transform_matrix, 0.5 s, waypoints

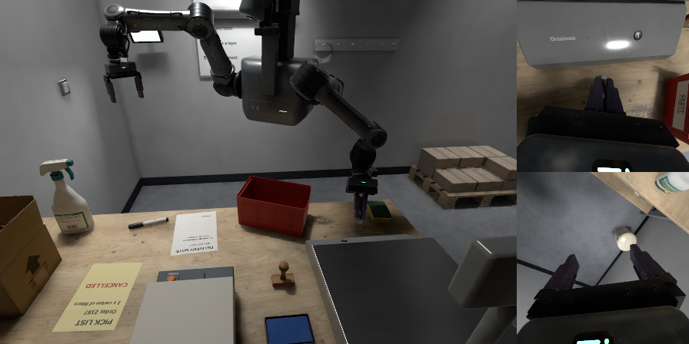R 457 -443 393, 1 1 -100, 93 -37 1, 94. L 417 455 77, 63 14 -77, 22 -98 0, 9. Camera 1231 433 657, -80 -34 -49, -40 92 0
right matrix: 0.369 0.929 0.013 0.457 0.930 -0.369 0.006 -0.443 0.010 0.010 -1.000 0.393; gripper: 0.094
left matrix: 0.749 0.219 0.626 0.417 0.167 -0.976 0.141 0.455 0.642 -0.001 -0.767 0.077; gripper: 0.009

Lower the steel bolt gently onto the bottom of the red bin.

right matrix: 0.370 0.929 0.013 0.457 0.929 -0.370 0.006 -0.443 0.010 0.010 -1.000 0.393
left matrix: 0.713 -0.375 0.593 0.436 -0.287 -0.927 -0.242 0.348 0.640 0.003 -0.768 0.111; gripper: 0.000
